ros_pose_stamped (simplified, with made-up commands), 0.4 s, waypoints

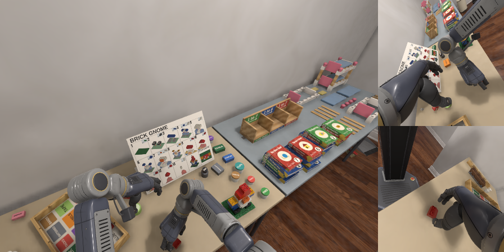R 377 0 51, 0 1 -100, -65 76 0, 48, tips 15 15 125, 24 78 125, 7 78 125, -10 40 66, -21 39 59. L 440 80 265, 0 0 -100, -62 79 0, 75, tips 15 -2 124, 24 -92 125, 6 -92 125, -10 -41 66, -21 -40 59. Base. Camera 117 -13 853, 75 -12 -65, -15 -99 0
right_pose: {position: {x: 0.3771, y: 0.0002, z: 0.0507}, orientation: {x: -0.347, y: 0.938, z: 0.003, w: 0.001}}
right_gripper: {position: 0.0477}
right_thumb: {thumb_x: 0.0148, thumb_y: 0.0151, thumb_z: 0.1248}
right_index: {index_x: 0.0237, index_y: 0.0777, index_z: 0.1253}
right_middle: {middle_x: 0.0067, middle_y: 0.0779, middle_z: 0.1252}
right_ring: {ring_x: -0.0097, ring_y: 0.0402, ring_z: 0.0658}
right_little: {little_x: -0.0214, little_y: 0.0394, little_z: 0.0594}
left_pose: {position: {x: 0.4396, y: 0.0801, z: 0.2650}, orientation: {x: 0.328, y: -0.945, z: -0.001, w: 0.001}}
left_gripper: {position: 0.0751}
left_thumb: {thumb_x: 0.0148, thumb_y: -0.0015, thumb_z: 0.1239}
left_index: {index_x: 0.0239, index_y: -0.0916, index_z: 0.1251}
left_middle: {middle_x: 0.0065, middle_y: -0.0917, middle_z: 0.1251}
left_ring: {ring_x: -0.0101, ring_y: -0.0407, ring_z: 0.0658}
left_little: {little_x: -0.0213, little_y: -0.0395, little_z: 0.0593}
base: {forward: 0.0000, left: 0.0000, turn_left: 0.000}

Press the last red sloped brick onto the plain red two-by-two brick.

right_pose: {position: {x: 0.3770, y: -0.0012, z: 0.0178}, orientation: {x: -0.340, y: 0.940, z: -0.001, w: -0.001}}
right_gripper: {position: 0.0479}
right_thumb: {thumb_x: 0.0149, thumb_y: 0.0152, thumb_z: 0.1248}
right_middle: {middle_x: 0.0066, middle_y: 0.0776, middle_z: 0.1247}
right_little: {little_x: -0.0214, little_y: 0.0394, little_z: 0.0592}
left_gripper: {position: 0.0749}
left_thumb: {thumb_x: 0.0149, thumb_y: -0.0017, thumb_z: 0.1240}
left_index: {index_x: 0.0239, index_y: -0.0914, index_z: 0.1251}
left_little: {little_x: -0.0214, little_y: -0.0396, little_z: 0.0586}
base: {forward: 0.0001, left: 0.0000, turn_left: 0.000}
